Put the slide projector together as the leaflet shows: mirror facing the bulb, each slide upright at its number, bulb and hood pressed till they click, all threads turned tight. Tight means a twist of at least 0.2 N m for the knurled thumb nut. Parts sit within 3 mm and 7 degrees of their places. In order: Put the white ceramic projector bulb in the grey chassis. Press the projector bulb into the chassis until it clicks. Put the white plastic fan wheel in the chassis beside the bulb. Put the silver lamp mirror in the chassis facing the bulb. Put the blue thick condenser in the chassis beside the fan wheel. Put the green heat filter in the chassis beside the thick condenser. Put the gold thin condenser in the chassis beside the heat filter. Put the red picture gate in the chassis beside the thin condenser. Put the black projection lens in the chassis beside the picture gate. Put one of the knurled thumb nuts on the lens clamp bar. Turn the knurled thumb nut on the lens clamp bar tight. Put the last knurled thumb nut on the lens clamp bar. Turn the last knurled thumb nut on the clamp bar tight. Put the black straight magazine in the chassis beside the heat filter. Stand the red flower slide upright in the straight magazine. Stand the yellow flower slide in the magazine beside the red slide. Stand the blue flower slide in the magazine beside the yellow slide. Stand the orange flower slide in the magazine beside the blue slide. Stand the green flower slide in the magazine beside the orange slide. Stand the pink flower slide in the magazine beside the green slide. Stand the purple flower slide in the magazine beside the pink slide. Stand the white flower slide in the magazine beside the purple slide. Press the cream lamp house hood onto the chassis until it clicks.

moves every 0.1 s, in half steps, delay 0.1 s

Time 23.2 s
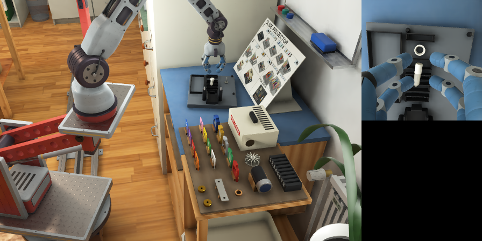C538 R535706614502597524600499496023t518480647i518519646m482519646r482480646e474578568

R502514488510510500500
R499506496
hold
hold
R493516497500504500500
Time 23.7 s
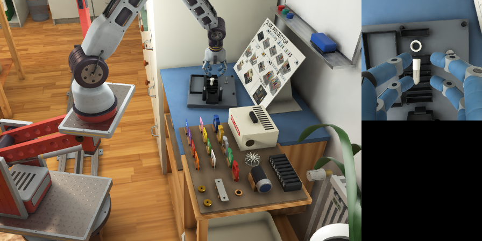C538 R535708612503595530600500490024t518480647i518519646m482519646r482480646e475579566

R487530496500508500500
R487538496500506500500
R491536497500504500500
R494532499
R498524500500502500500
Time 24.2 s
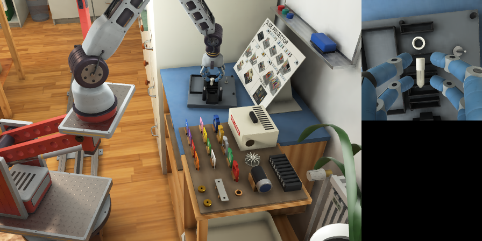C538 R533715611505595530599500486024t518480647i518519646m482519646r482480646e477581568

R500514500
hold
hold
Rt500504500i500497500m500498501r500503500
Rt500506500i500495500m500497501r500504500
Rr500504500
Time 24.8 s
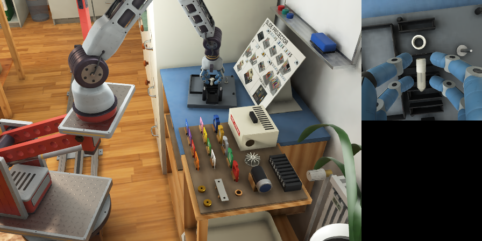C538 R533718611505595530599499485020t518482647i518518646m482518646r482481646e478582569

Rt500506499i500495500m500496500r500504500
Rt500505500i500495500m500496500r500504500
Rt500505500i500495500m500496500r500504500
Rt500504500i500495500m500496500r500504500
Rt500505500i500495500r500504500
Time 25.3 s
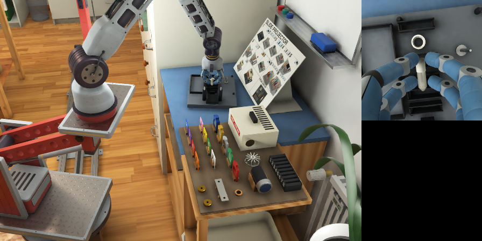C538 R533718611505595530599499485006t518490647i518512647m482516646r482487646e478582568

Rt500505500i500495500m500496500r500505500
Rt500501500i500497500m500501500r500501500
Rt500502499i500495498m500496499r500505498
Rt500502498
Rt500504498i500494497m500494499r500506498
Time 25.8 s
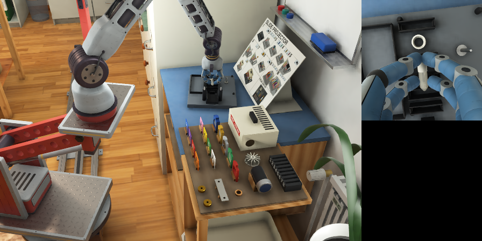C538 R533718611505595530599499485000t518494647i518507647m482515646r482490646e478582569

hold
Ri500495498
Rm500494499
hold
R498492500i500496498r500504498
R498470500t500503499m500495499
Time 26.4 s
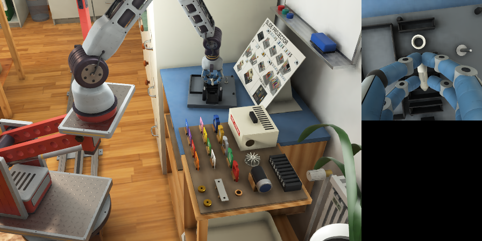C538 R532717611505595530599500485000t518494646i518507646m482515646r482490647e478582568

R500446500
R502430500i500496499r500504499
R503440495m500496499
R503470493t500502499
Ri500496498
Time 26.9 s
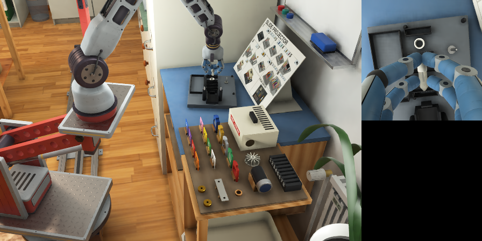C538 R533704611505595530599499485000t518494646i518507647m482514646r482490647e471576565

hold
R500500500
R501488496i500497499
R504470487498498500500
R512470462494494501500
R524482430490488502500
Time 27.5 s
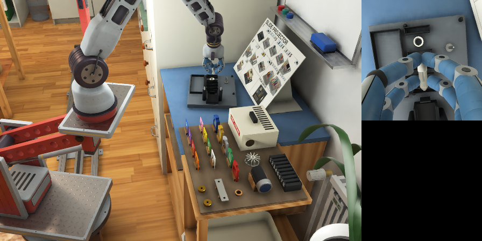C538 R533701609505595530599500485000t518494646i518507647m482515647r482490647e470574563

R534492404486484502500
R538494391484484500500
R539498385482482501500
R539498383482482499500
R537498385482482499500
